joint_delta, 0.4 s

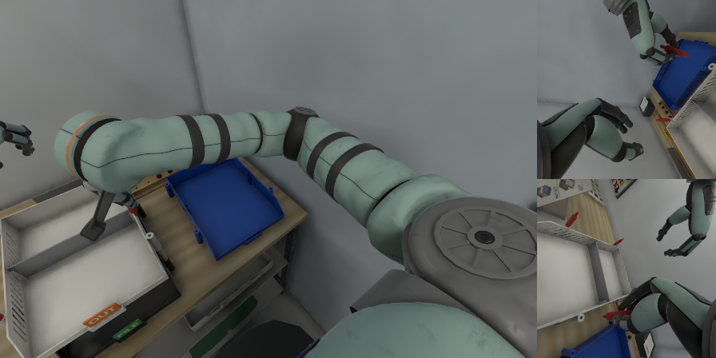R joints 73 29 -55 114 85 -120 90, 434 12 316, 13 -19 -97, 84 54 0, 5, tips 14 29 105, 17 49 104, 3 45 106. L joints 69 60 -45 106 92 -66 -4, 545 132 400, 55 5 -83, -27 95 -13, 28, tips 12 -19 105, 18 -60 106, 3 -60 105. Torso joints 358. Base. Head -34 46. Camera 73 -44 668, 55 -39 -73, -56 -83 2

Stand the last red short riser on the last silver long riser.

R499499501496498502496495t499508498i500497499m501496498 L500498499495500501497501t500499500i500499500m500500500 B500500500 E500500
